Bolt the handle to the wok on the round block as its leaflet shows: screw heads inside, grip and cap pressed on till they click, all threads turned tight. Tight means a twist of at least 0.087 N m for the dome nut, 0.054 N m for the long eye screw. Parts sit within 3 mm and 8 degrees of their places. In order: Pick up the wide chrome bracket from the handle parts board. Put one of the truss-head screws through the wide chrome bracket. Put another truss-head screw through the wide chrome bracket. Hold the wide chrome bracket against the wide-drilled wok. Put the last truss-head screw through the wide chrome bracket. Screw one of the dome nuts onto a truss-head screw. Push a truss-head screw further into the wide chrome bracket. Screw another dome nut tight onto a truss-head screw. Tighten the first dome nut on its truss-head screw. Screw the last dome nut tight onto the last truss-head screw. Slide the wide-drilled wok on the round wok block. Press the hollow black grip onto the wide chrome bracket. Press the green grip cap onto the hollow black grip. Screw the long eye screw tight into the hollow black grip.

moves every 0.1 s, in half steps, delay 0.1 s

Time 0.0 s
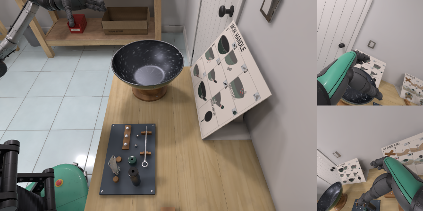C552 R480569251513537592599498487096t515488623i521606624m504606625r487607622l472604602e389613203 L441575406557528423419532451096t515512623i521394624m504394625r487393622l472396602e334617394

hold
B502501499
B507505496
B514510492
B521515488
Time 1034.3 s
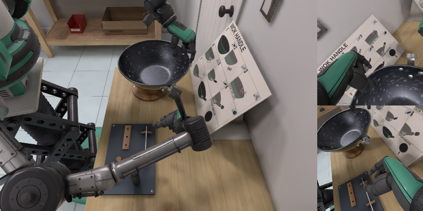C552 R500633335430568522556533576016t515526625i514569627m505544574r490540566l478539559e446593273 L525615396509599487409513539022t515478625i515427625m506456574r490460566l479461560e430550459

R477484451499480465500 L514498515505482506500
R475484452499482465500m499500500 L514498515506482508500
R476484450500482467500 L516498515506482508500
R475486448497482466500 L515498513505484506500
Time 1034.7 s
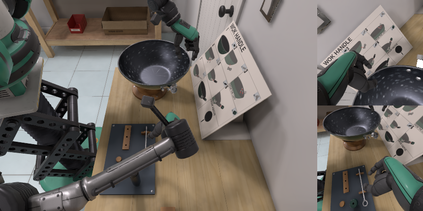C552 R495630324449585511551519584016t515526625i515569627m505544575r490540566l478539559e435584259 L528614400504600492404506527022t515478625i515427625m506456574r490460566l479461560e432548454

R476486450497480466500i500501500 L514498515505484506500
R474484450499480465500 L514498515506482508500
R473484453500480467500i501500500m499500500 L514498515506482508500
R474486455497480466500e472330498 L514498515505482506500
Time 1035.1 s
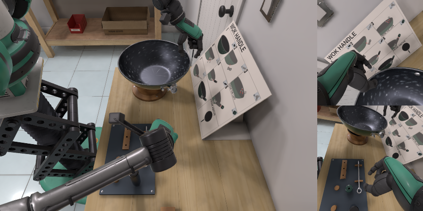C552 R491628314468595505543510590016t515526625i515569627m504544575r490540566l478539559e428567251 L530614403500600496401500516022t515478625i515427625m506456574r490460566l479461560e434548451

R477488451497482466500e460388504 L514498515505484506500
R484490461499488476500 L511498510503488505500
R491496477499494489500i500501500m499500500 L504498503
R497500495
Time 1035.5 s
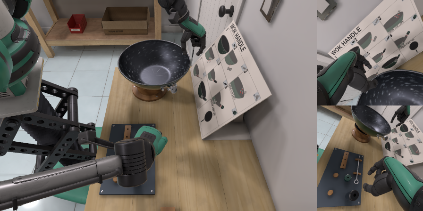C552 R488626306487599501534503594015t515526625i517569627m504544575r490540566l478539559e421540251 L533614406496600498400496506022t515478625i515427625m506456574r490460566l479461560e435548446

Ri501501500m499500500 L501500502502500499500
Ri501501500m499499499
Rm498499499
hold
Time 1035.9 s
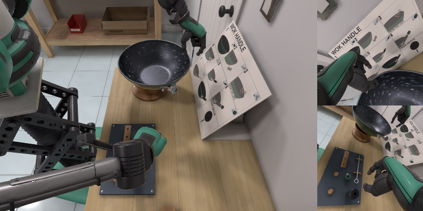C552 R487626306487599501534503594015t515526625i518569627m503543574r490540566l478539559e421540251 L533614406496600499400496506022t515478625i515427625m506456574r490460566l479461560e435548446

Rm499500500
R497498499i500501500m499500500 L499498498
hold
Ri501500500
Rm499500500
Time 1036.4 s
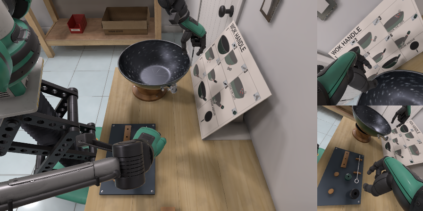C552 R487626306487599501534503594015t515526625i519569627m502543574r490540566l478539559e420539251 L533614405496600499400496506022t515478625i515427625m506456574r490460566l479461560e435548446

hold
R495498494500498496500m499500500 L501502502501498502500
R483496473499490485500 L505510506502492504500
R471500454499486476500 L509518509503490505500
R466510452499490480500m499500500 L505522506502492504500
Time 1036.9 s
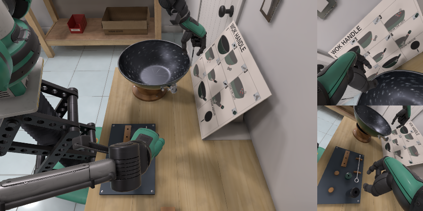C552 R486626304492600501531502595015t515526625i520569627m501543574r490540566l478539559e418537251 L533615406495600499400495504022t515478625i515427625m506456574r490460566l479461560e436549445

R468518462e463496493 L501522502
R480514481e482506495 L500514500
Ri500500499m499501500 Le501498497
R500502500m498501500
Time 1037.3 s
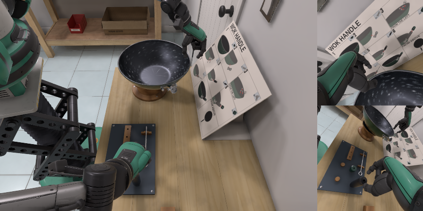C552 R480628296501600501527499596015t515526625i521569627m501543574r490540566l478539559e410535250 L534619407493600500400493500022t515478625i515427625m506456574r490460566l479461560e437551443

hold
L498502505500498500500t500495500i500504500
Ri500500501 L494512514501492502500t500494500i500505500
L489524523500488504500t500494500
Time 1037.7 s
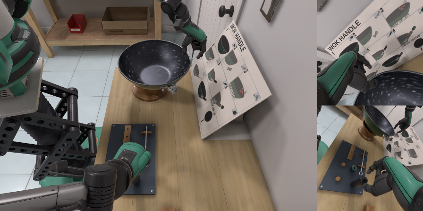C552 R480628296500600501527499596015t515526625i521570626m500543574r490541566l478539559e410535250 L534619407493600500400493500021t515478625i515428625m506456574r490460566l479461560e437551442

L490532520500490504500t500496500i500505500
Ri500499500 L494532514502494504500t500498499i500503499
L498524505501496502500t500500499i500501500
L500516500t500498500i500502500e499518503
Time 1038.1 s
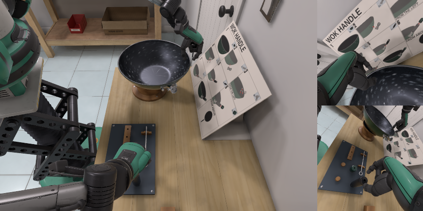C552 R480628296500600500527500596016t515526625i522571627m500543574r490541566l478539559e410535250 L532625411490600500401490493011t515471624i516434625m506456574r490460566l479461560e437553444

Lt501492498i501508498m500500498r500500498l500500498
Lt501485496i502515495m500500497r500500497l501500497
Lt499501500i499499500m500500501r500500501l501500500
Lt500499500i499499501m500500501r500500501l501500500
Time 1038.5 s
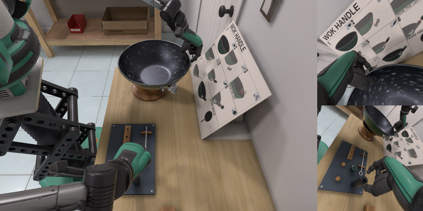C552 R480628296500600500527500596016t515526625i522571627m500543574r490541566l478539559e410535250 L532627411490600499401490492000t516465623i517444622m506456572r490460564l479461558e437555444

L500498500t500498500i499499501m500500497r500499498l500500498
L497500499t501492498i501508498m500500497r500500497
L494500501t501492498i501508498m500500497r500500497
L494498501t501492498i501506498m500500497r500500497l501499498
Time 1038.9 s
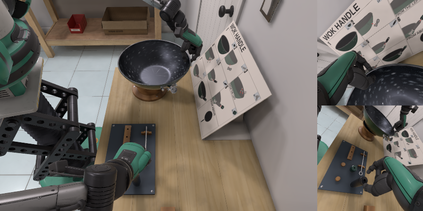C552 R480628296500600500527500596016t515526625i522571627m500543574r490541566l478539559e410535250 L532627411490600499401490492000t515465623i516443623m506456571r490459563l479461557e437555444

L496498500t501493498i501504499l501499498
Lm500500497r500500497l500499498
L497500499i501505499m500500497r500500497l500500498
L496500500i500506498m500500497l500500498
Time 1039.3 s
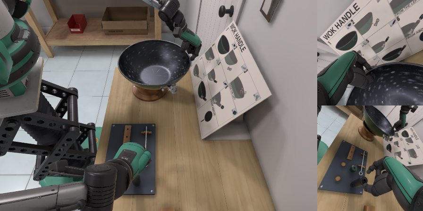C552 R480628296500600500527500596016t515526625i522571627m500543574r490541566l478539559e410535250 L531627411490600500401490492000t516460622i517446623m507456567r490460560l479460554e436554445

L493500499t500495499m500500497r500499497l500499498
L488500499i501507497
L486500498i501508497m500499498l500499499
R498498501 L481500498i502509497r499499499l500499499
